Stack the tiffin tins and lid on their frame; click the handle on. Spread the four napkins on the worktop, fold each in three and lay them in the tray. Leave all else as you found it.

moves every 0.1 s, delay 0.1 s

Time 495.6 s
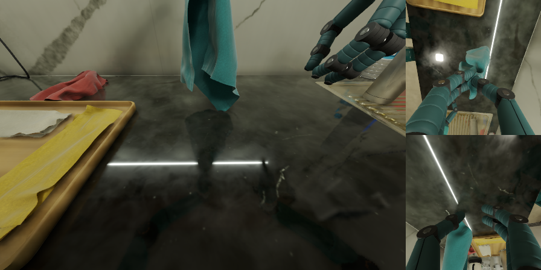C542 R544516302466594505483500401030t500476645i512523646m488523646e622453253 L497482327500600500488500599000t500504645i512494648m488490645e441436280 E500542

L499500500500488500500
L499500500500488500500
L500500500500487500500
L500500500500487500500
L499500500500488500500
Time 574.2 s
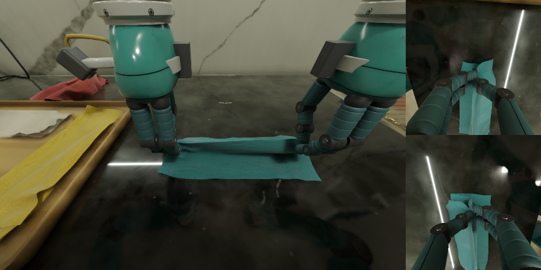C542 R540539284500600500501500400000t500493646i512506648m488510648e611468265 L485540285500600499499501600000t500502644i512501645m488495648e415454280 E500542

R500488507 L500488507
R500484509 L500485508500501500500
R500479510 L500480510
R500476512 L500476512501500501500
R500474512 L500473512
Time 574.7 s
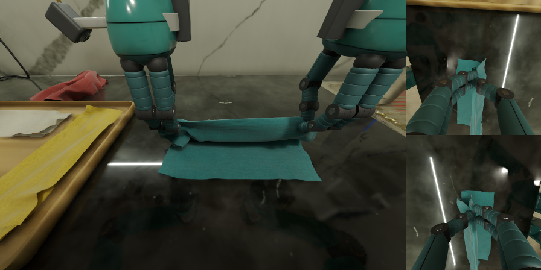C542 R540530289500600500500500400000t500493646i512506648m488510648e610464266 L485531289500600500500500600000t500502644i512501645m488495648e414450279 E500542

R500473510 L500473510500500500500
R500473509 L500473509
R499473508 L499473508
R500473507 L500472508
R500472506 L500473506e501484496
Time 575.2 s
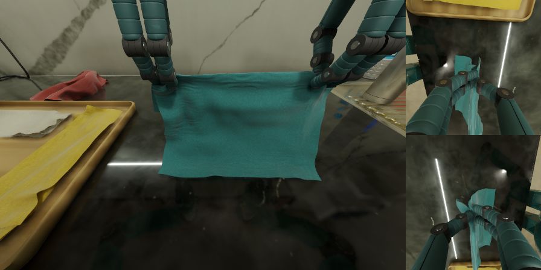C542 R540515294500600500501500400000t500493646i512506648m488510648e609457266 L484516295500600500500500600000t500502644i512501645m488495648e413442277 E500542

R500472504e499484498 L500472504
R500473503e499484498 L500472503
R500475502 L500475502
R500481500 L500482500
R500484500 L500484500
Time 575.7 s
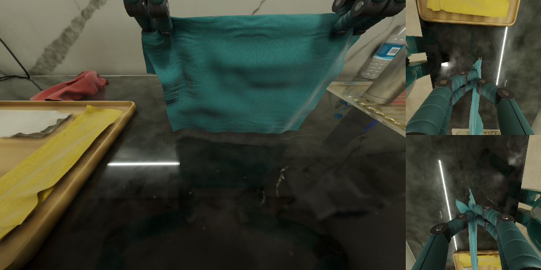C542 R540501296500600500501500400000t500493646i512506648m488510648e608449266 L485502297500600500500500600000t500502644i512501645m488495648e414435275 E500542

R501489500 L500489500
R500494500 L500495500
hold
hold
hold
